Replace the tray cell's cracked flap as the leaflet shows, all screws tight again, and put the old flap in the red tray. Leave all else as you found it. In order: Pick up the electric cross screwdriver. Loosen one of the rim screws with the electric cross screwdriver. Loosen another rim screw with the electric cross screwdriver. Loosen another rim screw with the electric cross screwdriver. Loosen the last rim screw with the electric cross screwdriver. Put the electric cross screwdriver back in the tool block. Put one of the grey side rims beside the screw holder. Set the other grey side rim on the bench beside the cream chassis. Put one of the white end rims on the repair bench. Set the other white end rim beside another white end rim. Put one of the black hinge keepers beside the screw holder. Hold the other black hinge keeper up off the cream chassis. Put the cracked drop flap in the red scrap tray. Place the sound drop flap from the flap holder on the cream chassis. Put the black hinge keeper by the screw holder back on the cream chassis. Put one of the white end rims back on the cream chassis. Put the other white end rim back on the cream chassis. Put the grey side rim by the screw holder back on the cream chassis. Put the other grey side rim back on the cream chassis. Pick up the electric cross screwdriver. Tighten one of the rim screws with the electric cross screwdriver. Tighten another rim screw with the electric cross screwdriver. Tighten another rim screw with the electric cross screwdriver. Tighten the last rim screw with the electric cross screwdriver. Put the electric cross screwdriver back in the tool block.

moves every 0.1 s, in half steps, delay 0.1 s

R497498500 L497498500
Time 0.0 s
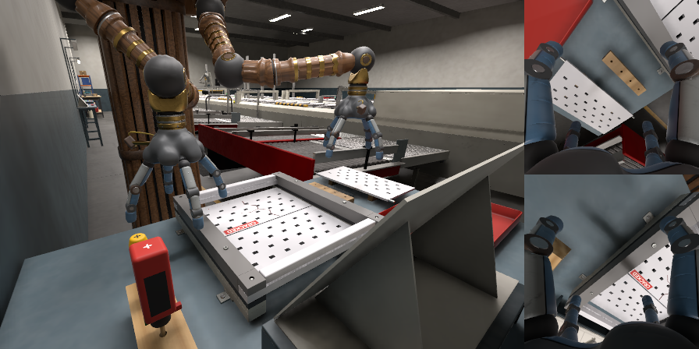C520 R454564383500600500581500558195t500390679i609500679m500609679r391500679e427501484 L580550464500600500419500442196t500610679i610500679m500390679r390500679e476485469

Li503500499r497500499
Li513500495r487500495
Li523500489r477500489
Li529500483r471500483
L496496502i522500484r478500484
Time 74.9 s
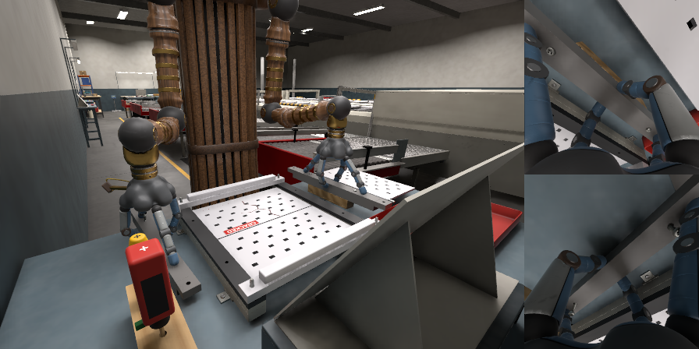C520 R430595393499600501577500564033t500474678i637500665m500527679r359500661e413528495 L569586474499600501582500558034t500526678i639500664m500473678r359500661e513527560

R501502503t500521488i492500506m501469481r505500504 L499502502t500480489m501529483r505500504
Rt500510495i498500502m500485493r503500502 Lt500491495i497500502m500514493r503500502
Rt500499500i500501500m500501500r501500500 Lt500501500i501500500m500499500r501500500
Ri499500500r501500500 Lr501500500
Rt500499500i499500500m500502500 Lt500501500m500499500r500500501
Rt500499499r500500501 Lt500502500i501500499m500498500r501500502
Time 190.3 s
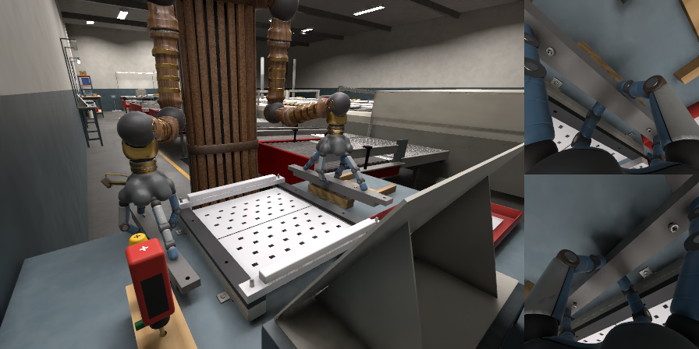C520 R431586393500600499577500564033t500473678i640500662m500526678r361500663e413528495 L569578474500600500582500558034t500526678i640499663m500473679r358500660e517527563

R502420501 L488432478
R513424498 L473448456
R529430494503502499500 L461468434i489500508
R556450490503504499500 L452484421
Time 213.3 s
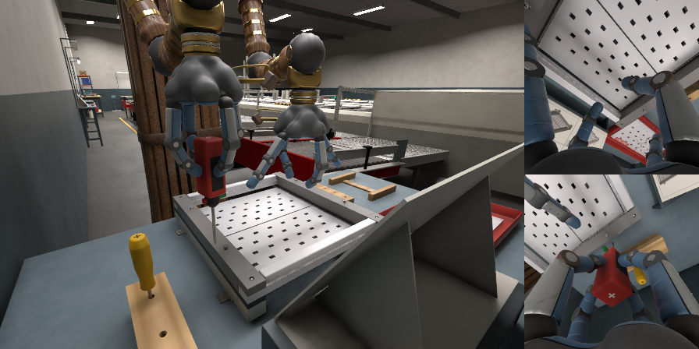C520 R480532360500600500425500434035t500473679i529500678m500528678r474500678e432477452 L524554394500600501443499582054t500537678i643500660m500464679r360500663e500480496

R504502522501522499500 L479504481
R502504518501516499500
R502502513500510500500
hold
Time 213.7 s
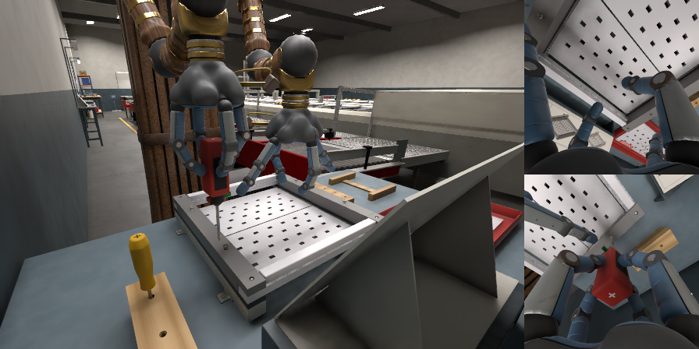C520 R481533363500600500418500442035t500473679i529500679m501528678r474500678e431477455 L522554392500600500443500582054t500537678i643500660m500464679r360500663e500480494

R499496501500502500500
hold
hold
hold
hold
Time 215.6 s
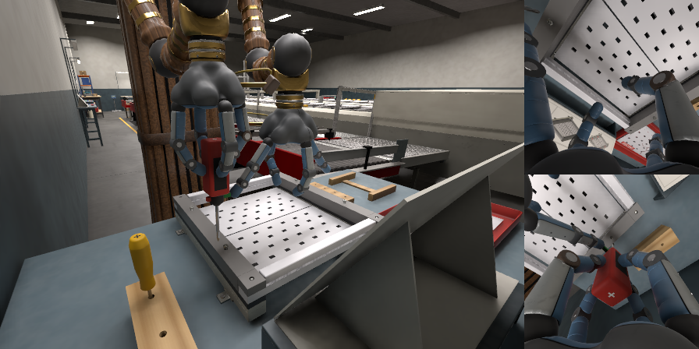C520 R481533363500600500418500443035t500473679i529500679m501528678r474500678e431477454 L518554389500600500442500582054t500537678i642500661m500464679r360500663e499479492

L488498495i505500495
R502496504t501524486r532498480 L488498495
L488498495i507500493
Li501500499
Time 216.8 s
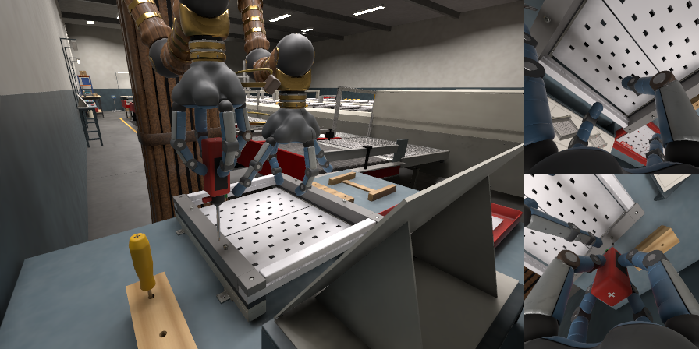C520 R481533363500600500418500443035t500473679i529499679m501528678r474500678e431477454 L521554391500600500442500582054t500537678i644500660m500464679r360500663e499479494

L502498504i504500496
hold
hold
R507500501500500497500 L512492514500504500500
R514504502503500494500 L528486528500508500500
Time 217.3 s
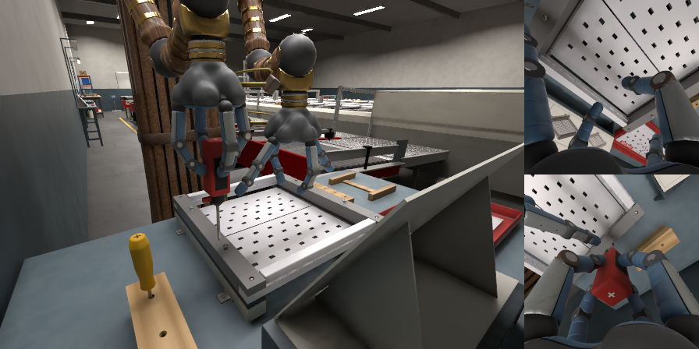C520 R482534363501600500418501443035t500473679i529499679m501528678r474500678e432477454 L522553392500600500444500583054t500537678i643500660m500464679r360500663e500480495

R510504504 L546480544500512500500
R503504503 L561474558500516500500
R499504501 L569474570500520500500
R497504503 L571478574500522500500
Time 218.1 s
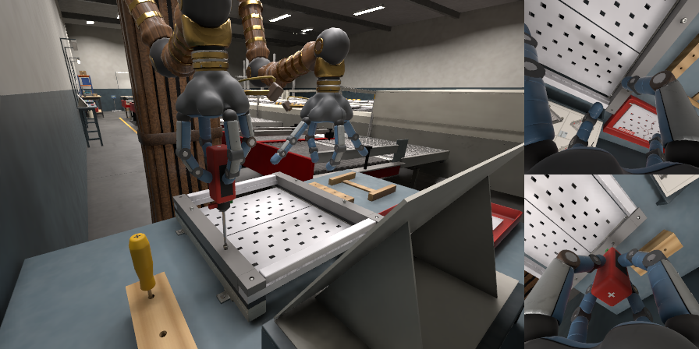C520 R483537363503600501418503443035t500473679i529500678m501528678r474500678e432477454 L550546422500600499473501596054t500537678i643500660m500464679r360500663e499485513

L567498581501526499500
R496512502 L567498581501526499500
L565498583501526499500
L564496582501526499500
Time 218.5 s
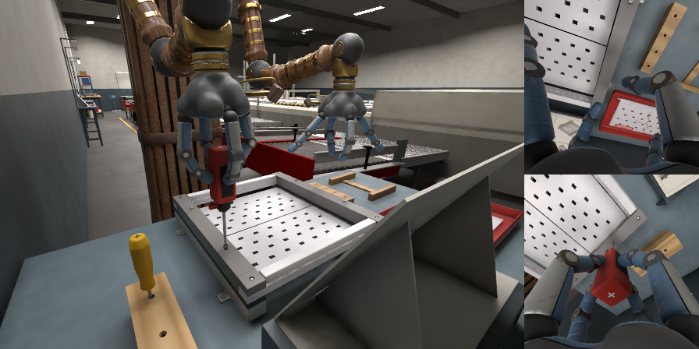C520 R484537364503600501418503443035t500473679i529500678m501528678r474500678e432477454 L564545438500600499491501600054t500537678i643500660m500464679r360500663e498486520

L564496582501526499500
R496514502 L564496582501524499500
L564496582501524499500
Ri466501480m499468481r532500480 L565494583501526499500
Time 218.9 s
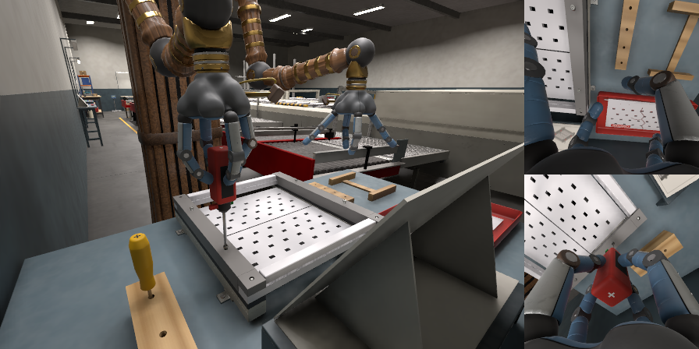C520 R484538364503600501418503443035t500473679i529499678m501527678r474500678e432477454 L581545459499600499514501599054t500537678i643500660m500464679r360500663e499487523

L565494580501526499500
L564496579501526499500
R494512500 L559496578501524499500
L555496571501522499500
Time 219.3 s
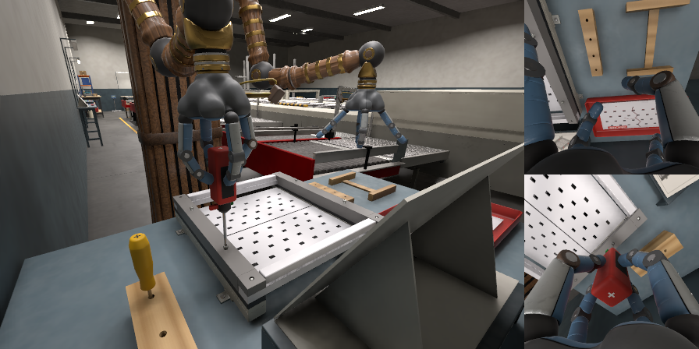C520 R484538363502600501418503443035t500473679i529500678m501528678r474500678e432477454 L595544477499600499534501594054t500537678i643500660m500464679r360500663e503486525

R494512500 L541494553501516499500
L526496534501510499500
R493512502 L509498516
hold
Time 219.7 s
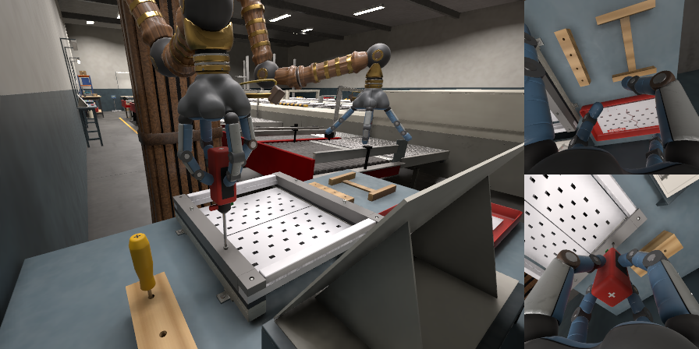C520 R484538363502600501418503443035t500473679i529500678m501528678r474500678e432477454 L602544486499600499542501591054t500537678i643500660m500464679r360500663e506486525

R494512500 L496496499501500499500
R496512502
R496512502
hold
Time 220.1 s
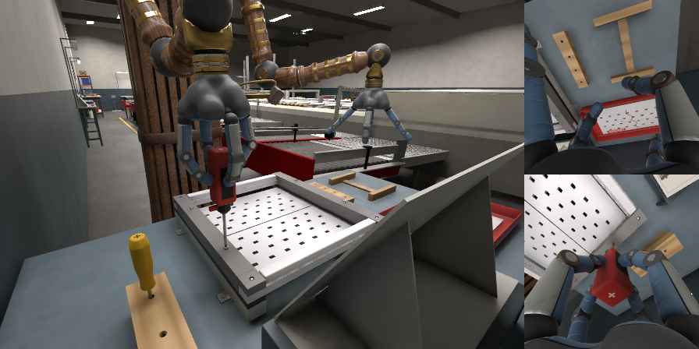C520 R484538363503600501418503443035t500473679i529500678m501528678r474500678e432477454 L602544486500600500542501591054t500537678i643500660m500464679r360500663e506486525

R496512502
hold
hold
R493512502
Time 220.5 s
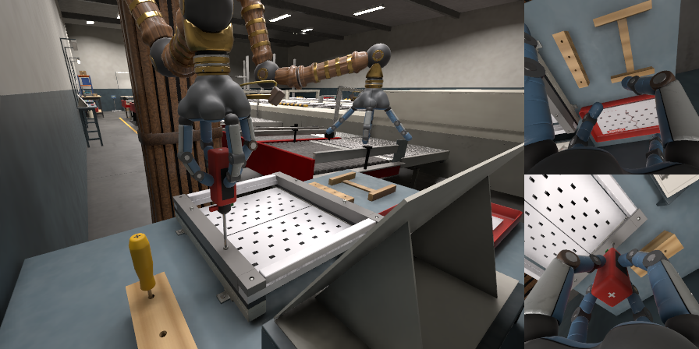C520 R484538363502600501418503443035t500473679i529500678m501528678r474500678e432477454 L602544486500600500542500591054t500537678i643500660m500464679r360500663e506486525

hold
R496510502
hold
Rm496468481r530497482
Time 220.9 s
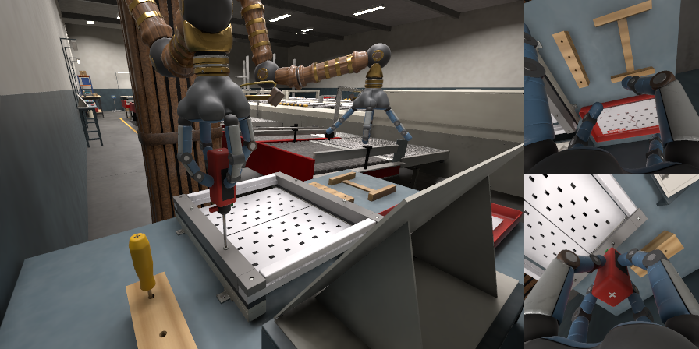C520 R484539363503600501418503443035t500473678i530497679m505528678r476503677e432477454 L602544486500600500542500591054t500537678i643500660m500464679r360500663e506486525

Ri464505479m492468481r529495482
Rt500523487i463508479m488468481r527492483
Rm485468481r526490484 L499498499
Ri463510478r526489484
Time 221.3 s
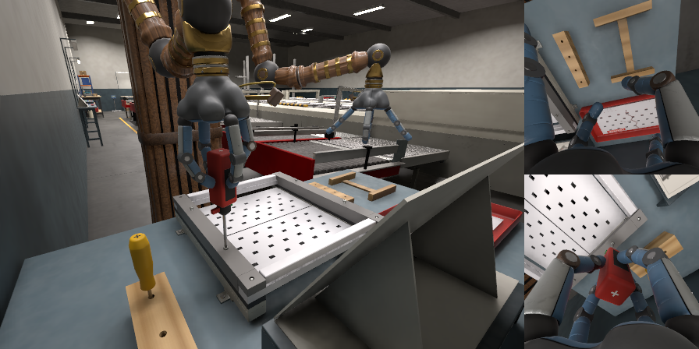C520 R484539363503600501419503442034t500474678i531495679m509528677r478506676e431477454 L602544486500600500542500591054t500537678i643500660m500464679r360500663e506486525

hold
Ri463512478m484467481r526488484
hold
Rt501523487i462513477m482467480r526486483
R496506502503502500500t501523487i462514477
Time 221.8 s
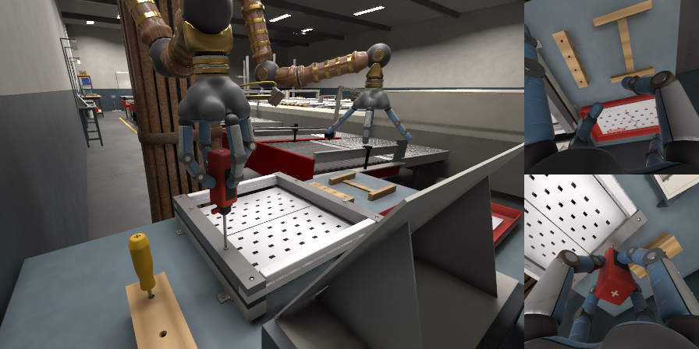C520 R484539363503600501419503441034t500474678i531496679m508528677r477505676e431477454 L602544486500600500542500591054t500537678i643500660m500464679r360500663e506486525

R495500503503496500500t501523487m482467480r526485484
R495496503501490501500t502523487i462514477m482467480
R496492502500484500500t502523487i462514477m482467480r526485483 L497498500
R495492503500480500500t502523487i463514477
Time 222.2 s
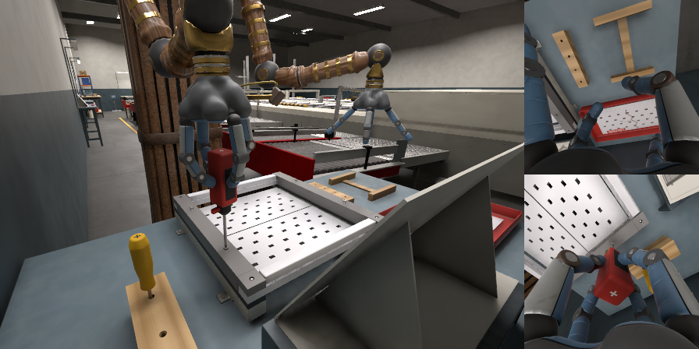C520 R484539363502600501427503432035t500473678i530498679m504528678r475502678e431478453 L603544485500600500542500591054t500537678i643500660m500464679r360500663e506486525

R495490503500480500500t502523487i463513477r529487482
R493488502501480499500t502524487i464511477m488467480r530489481
R494486500501480499500t502524487i465510478m491467480
R496478502500488500500t502524487i467508479r532492480
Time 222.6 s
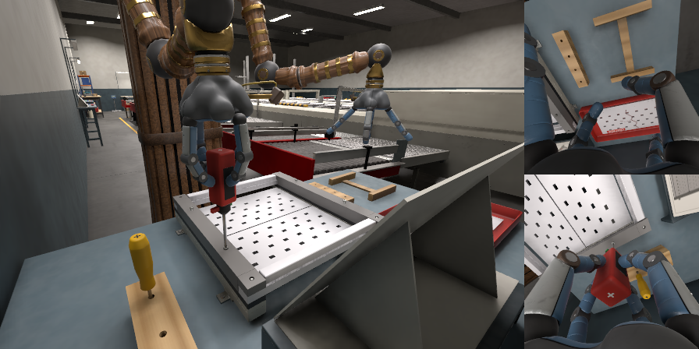C520 R484538363501600502442503418035t500473679i527503678m496528678r472497679e429478452 L603544485500600500542500591054t500537678i643500660m500464679r360500663e506486525

R499466501500496500500t502524486m496467480r534494479e518490498
R512460511500496497500i468497480m504467480r534503479e524488500
R534458525500488497500
R550474540500480500500i470494482m507467480
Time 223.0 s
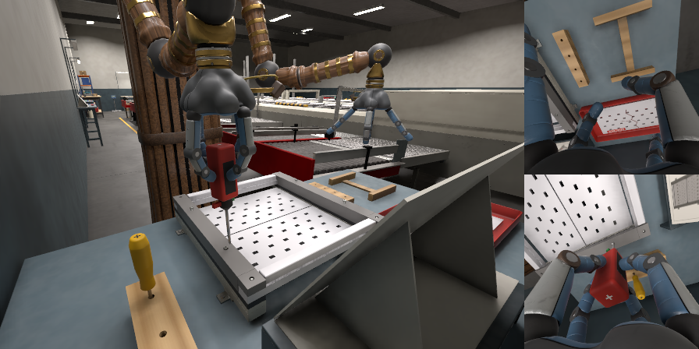C520 R489532367502600502449503414035t500474678i526504677m495528679r471498679e432477453 L602544485500600500542500591054t500537678i643500660m500464679r360500663e506486525

R568498547500472503500
R578502551501468501500
R579500552500466500500i469497481m503467480r534501479
R579498552500464500500
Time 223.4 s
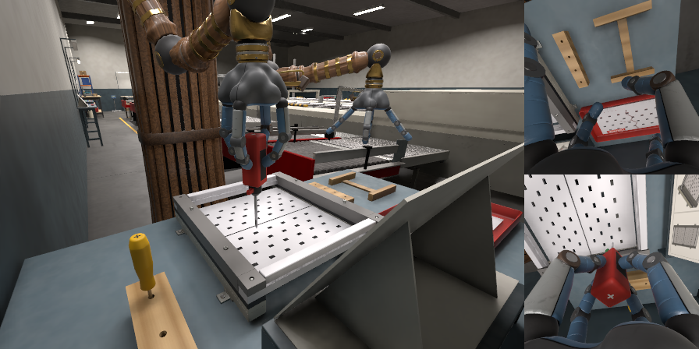C520 R504533377500600503469502405035t500474679i526503678m496528679r472499679e437474455 L603544485500600500542500591054t500537678i643500660m500464679r360500663e506486525

R578498554501464499500
R577496555501466499500
R577496555501466499500i468498480m502467479r534500479
R577496555500464497500e546472506
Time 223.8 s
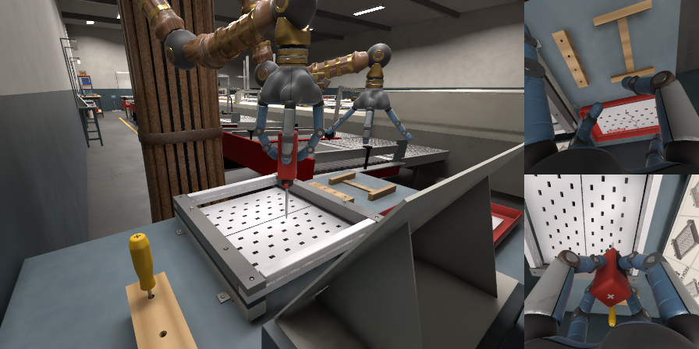C520 R523533389499600503497503400035t500474679i526504678m496528679r472498679e445470456 L602544485500600500542500591054t500537678i643500660m500464679r360500663e506486525

R578498554500464497500
R579496555500466497500
R578496554500466500500
R578496554500466500500
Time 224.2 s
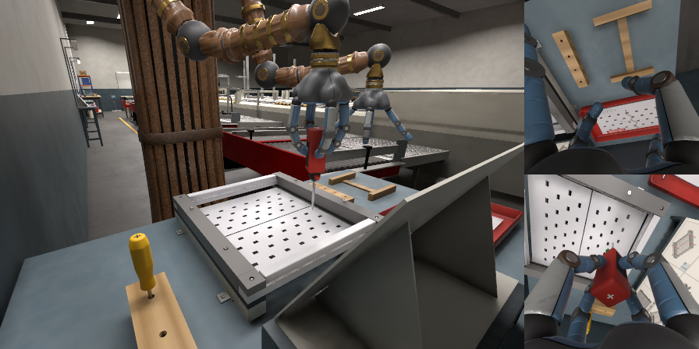C520 R541534402498600503524503403035t500474679i526504678m496528678r472498679e455463457 L603544485500600500542500591054t500537678i643500660m500464679r360500663e506486525

R579494552500466497500
R574494553500466497500i469499480r534500479
R569494549501468499500
R557496541501474499500
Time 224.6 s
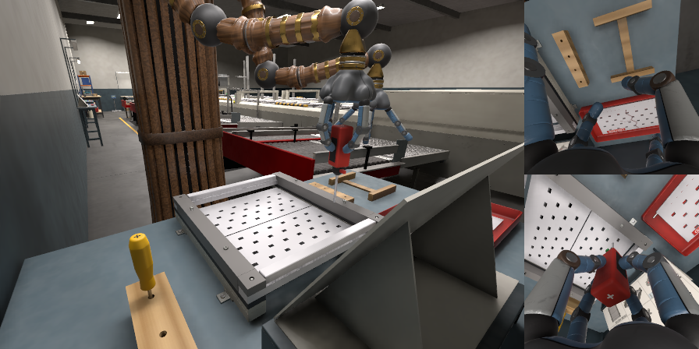C520 R561534414497600502551504414035t500474679i526504678m496528678r472498679e466452455 L602544485500600500542500591054t500537678i643500660m500464679r360500663e506486525

R540494528500482497500
R519494517500490497500
R505494507
hold
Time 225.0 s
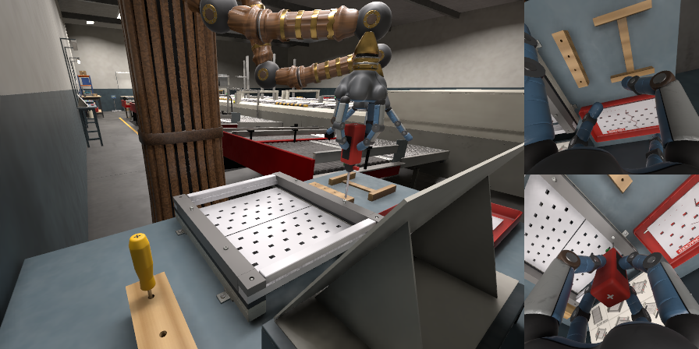C520 R565534417497600502556503417035t500474679i526504678m496528678r472498679e471446454 L602544485500600500542500591054t500537678i643500660m500464679r360500663e506486525

R494496500501500499500
R496496502i469500480m501467479r534499479
hold
R498496509499500499500
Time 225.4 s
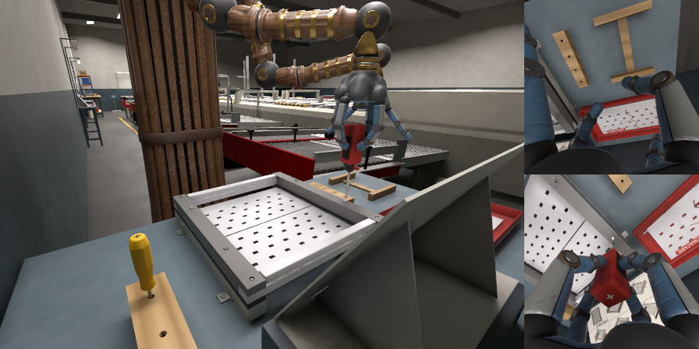C520 R565534417498600502556503418035t500474678i525505677m494528678r471497679e471446454 L602544485500600500542500591054t500537678i643500660m500464679r360500663e506486525

R500500524497498500500
R499502526496498502500
R496500513
R496502504
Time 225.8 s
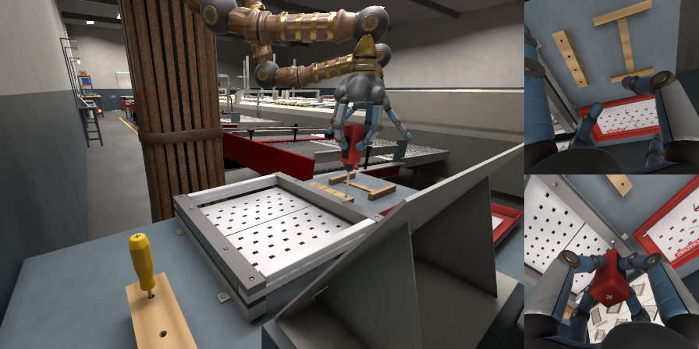C520 R566535421497600500557502418035t500474678i525505677m494528678r471497679e470447456 L602544486500600500542500591054t500537678i643500660m500464679r360500663e506486525

R497502500
R496504499
R494506500t500523487m504467480
R496508502
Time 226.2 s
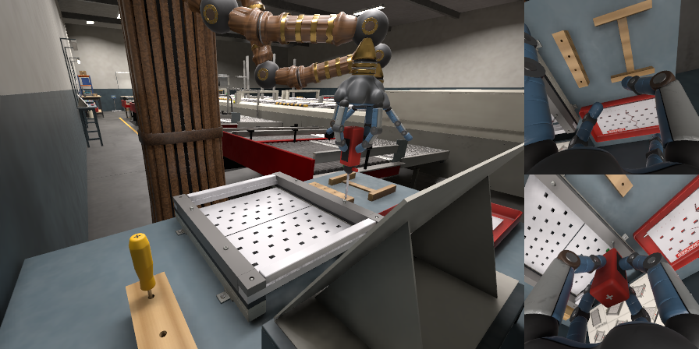C520 R566537421497600500557502418035t500474678i525505677m494528678r471497679e471446456 L602544485500600500542500591054t500537678i643500660m500464679r360500663e506486525

R496514502i470498482
R493516502
R492518500
hold
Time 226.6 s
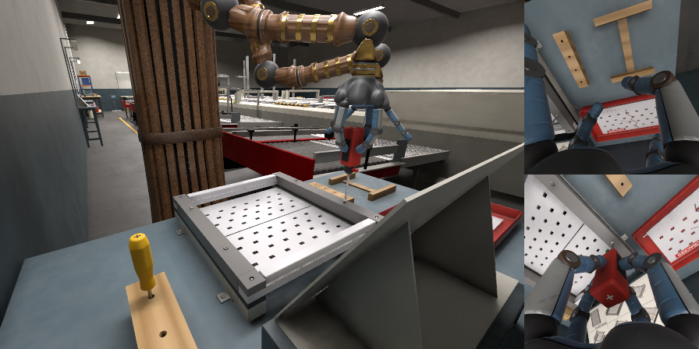C520 R566537421497600500557502418035t500474678i525505677m494528678r471497679e472445455 L602544486500600500542500591054t500537678i643500660m500464679r360500663e506486525

Ri470495481m506467480r535503479
hold
hold
hold
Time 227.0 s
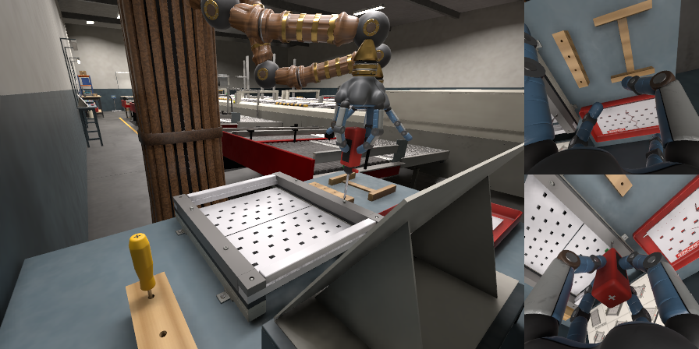C520 R567537421497600500557502418035t500474678i526504677m496529678r472499678e472444454 L602544485500600500542500591054t500537678i643500660m500464679r360500663e506486525

R490518502
hold
hold
hold
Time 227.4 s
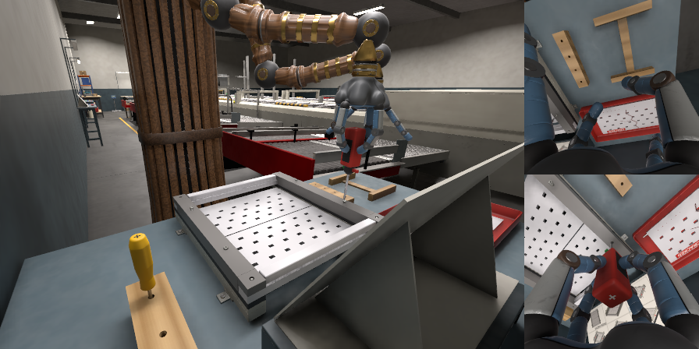C520 R567537421497600500557502418035t500474678i527503677m497529678r472499678e472445454 L602544486500600500542500591054t500537678i643500660m500464679r360500663e506486525

hold
hold
R490516505
hold
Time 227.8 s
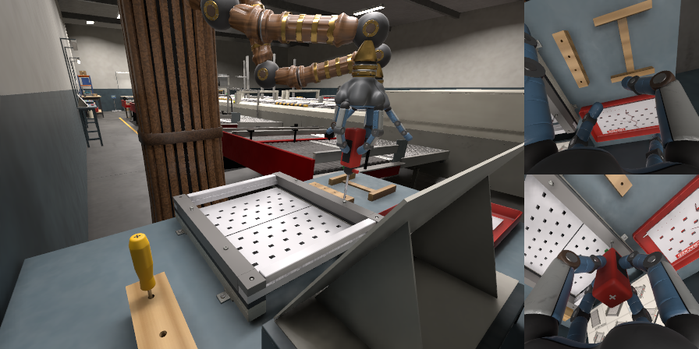C520 R567537421497600500557502418035t500474678i527503677m497529678r472499678e472445454 L602544485500600500542500591054t500537678i643500660m500464679r360500663e506486525

R490516502
hold
R490516502
hold
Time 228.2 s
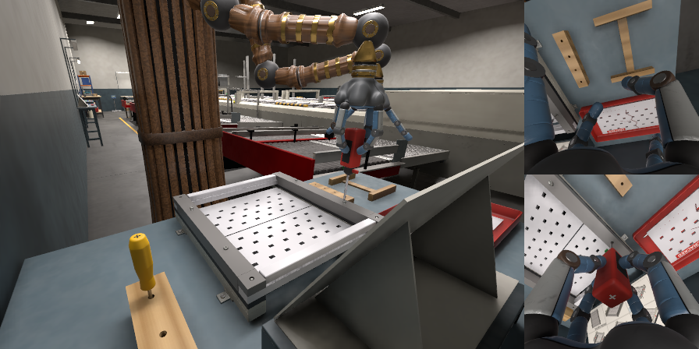C520 R567538421497600500557502418035t500474678i527503677m497529678r472499678e472445454 L602544485500600500542500591054t500537678i643500660m500464679r360500663e506486525

R490516502
hold
hold
R492516503
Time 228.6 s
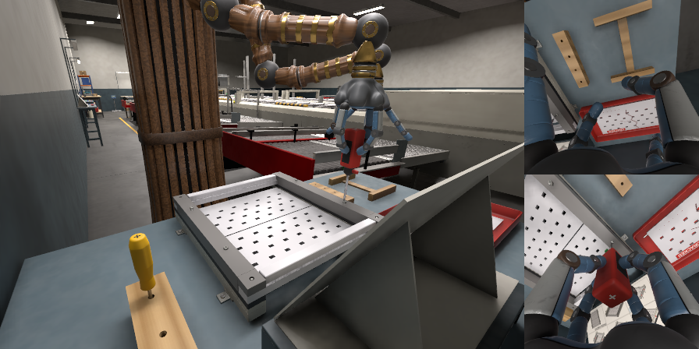C520 R566539421497600500557502418035t500474678i527503677m497528678r472499678e472445454 L602544485500600500542500591054t500537678i643500660m500464679r360500663e506486525

hold
hold
hold
hold
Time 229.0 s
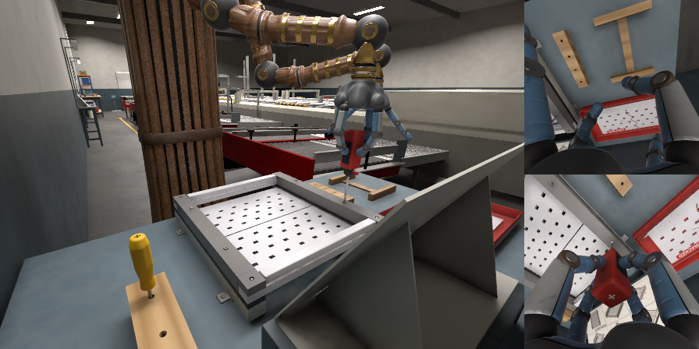C520 R566539421497600500557502418035t500474678i528501678m500529678r473501678e472445454 L602544485500600500542500591054t500537678i643500660m500464679r360500663e506486525

hold
Ri466502480m495467480r531496482
R492510503i464506479m489467480r528492483
hold
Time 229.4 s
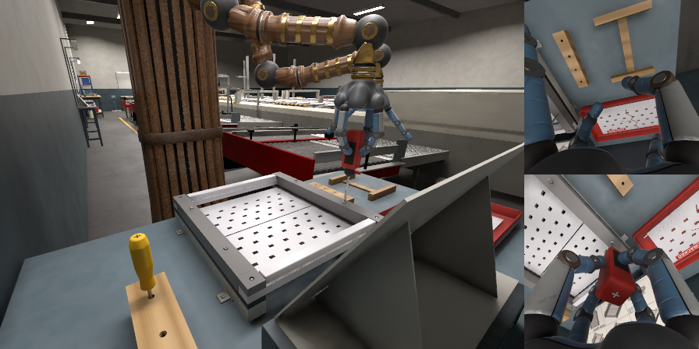C520 R566539421497600501559502419034t500474678i531497678m508529678r477505677e472445454 L602544485500600500542500591054t500537678i643500660m500464679r360500663e506486525

Rt501522487i463509479m485467480r527489483
Rt501522487i463510478r527488483
R492508503t501522487i463511478m484467479r527487483
R492504503499500501500t501522487i463512478m483466479r527486483
R492498503499494501500t502522487i463513478m482466479r527485483
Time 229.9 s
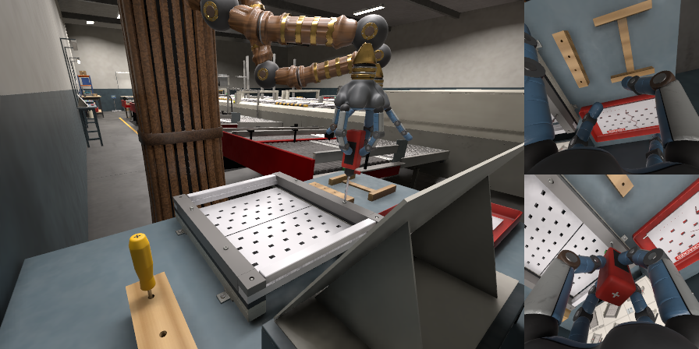C520 R566539421497600500561502421035t500475678i531498678m507529678r477504677e472445454 L602544485500600500542500591054t500537678i643500660m500464679r360500663e506486525

R492494503500486500500t502522488r527485483
R490492502500480500500t502522488i463513478m483466479
R490490502500480500500t502522487r528486482
R493490502500480500500t502523487i464511477r530488481
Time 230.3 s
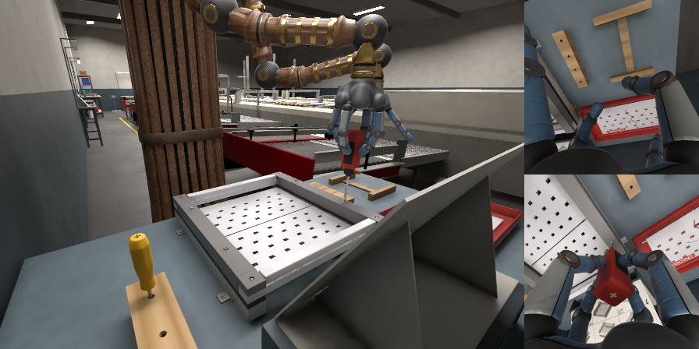C520 R566539421497600500575502434035t500474678i528503678m499529678r473499678e470447455 L603544485500600500542500591054t500537678i643500660m500464679r360500663e506486525

R494488500500480500500t502523487
R494482500500484500500t502523487i466508479m492467479
R494472500499492499500t502523487i468506480m494467480r533492480
R495462503499502499500t502523487m497467480r534493479
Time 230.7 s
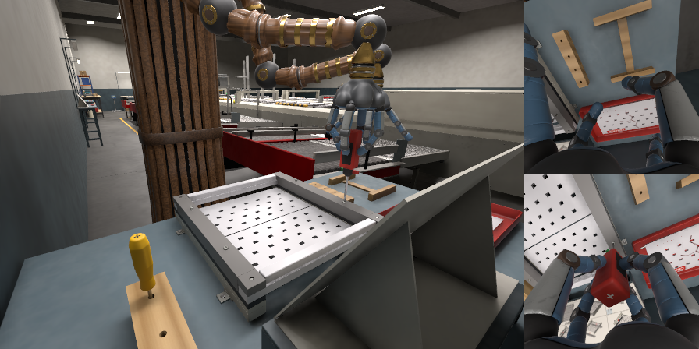C520 R565538421497600499583502444035t500474679i526505677m494528678r471497679e469449455 L603544485500600500542500591054t500537678i643500660m500464679r360500663e506486525

R485458519500510500500i469495481m506467480r535503478e494506522
R471456541501514499500e482524538
R454462563500516497500e463542550
R436498577499518501500
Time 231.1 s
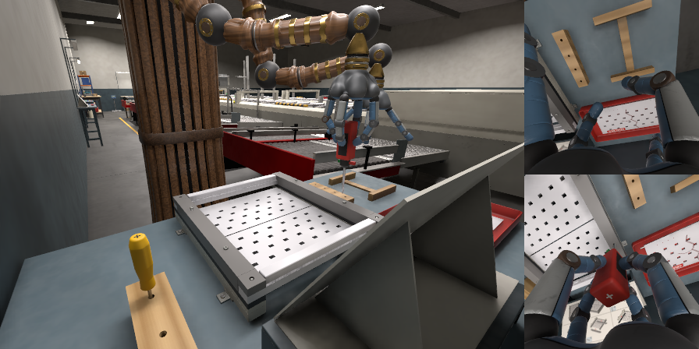C520 R558532431498600499577501436035t500474679i526504678m495529678r471498679e461457464 L602544486500600500542500591054t500537678i643500660m500464679r360500663e506486525

R438506578500520503500
R440506578502520504500
R439504580501520501500
R436502580501520501500
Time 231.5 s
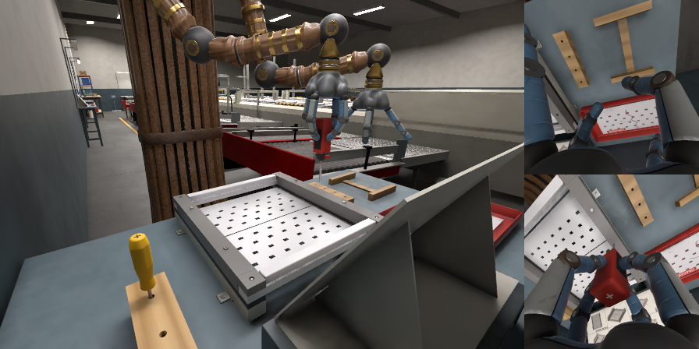C520 R547533447498600500568501426035t500474679i526504678m495529678r471498679e447469475 L603544485500600500542500591054t500537678i643500660m500464679r360500663e506486525

R436500577500518503500
R443500570500516503500i469497481m503467480r534501479
R456500552501512501500
R471500533501508501500 L497498500
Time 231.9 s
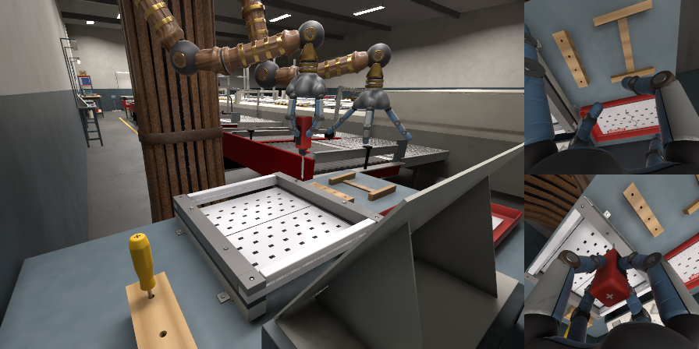C520 R536533461498600500558501419035t500474679i526504678m495529678r471498679e435476479 L602544486500600500542500591054t500537678i643500660m500464679r360500663e506486525

R484502515
R495500506
Ri469498481r534500479
hold
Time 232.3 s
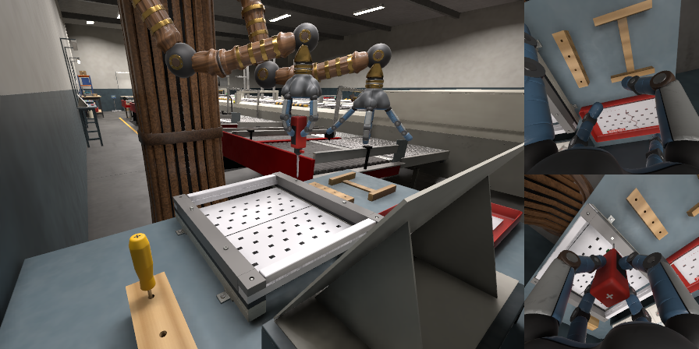C520 R534534463497600500557502418035t500474679i526505678m495529678r471498679e433476480 L603544485500600500542500591054t500537678i643500660m500464679r360500663e506486525

hold
hold
R494496500
R493498499
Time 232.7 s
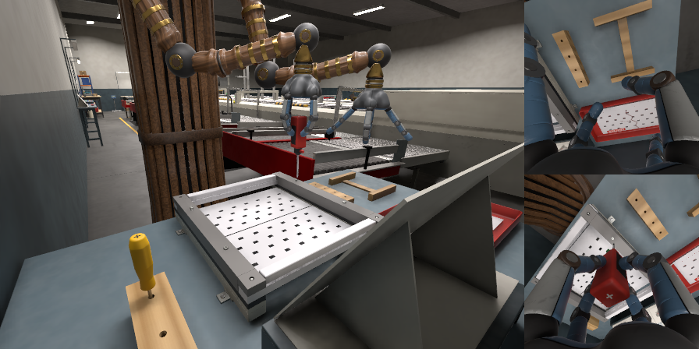C520 R534533463497600500557502418035t500474679i526505678m495529678r471497679e433476480 L602544485500600500542500591054t500537678i643500660m500464679r360500663e506486525

hold
hold
hold
R501498511501500501500
R501500520504500504500i469499480m502467480
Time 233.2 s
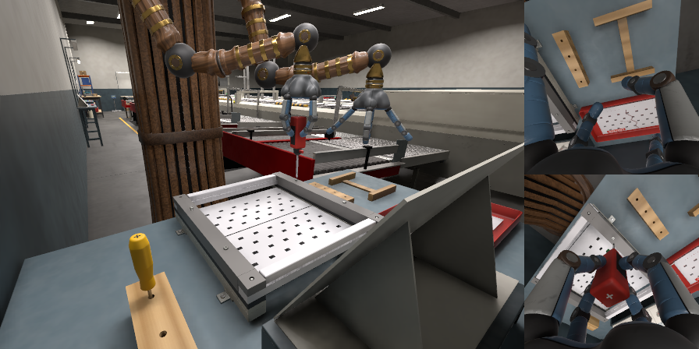C520 R534534463497600500557502418035t500474679i526505678m495529678r471497679e433476480 L602544485500600500542500591054t500537678i643500660m500464679r360500663e506486525

R499502516
R499502504
R497504500
R494504500
